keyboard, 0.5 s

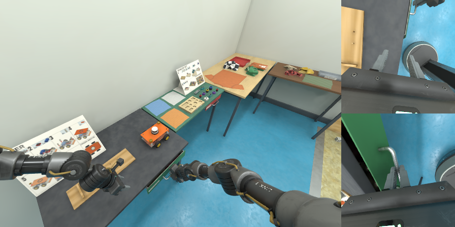R 9 930 400, -38 87 33, 64 50 -58, 10. L -232 700 254, 25 94 24, 69 0 -72, 50. Base. Head -5 42. Camera 1640, 0 67 74, 100 0 0

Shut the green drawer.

R> a10 w9 x10
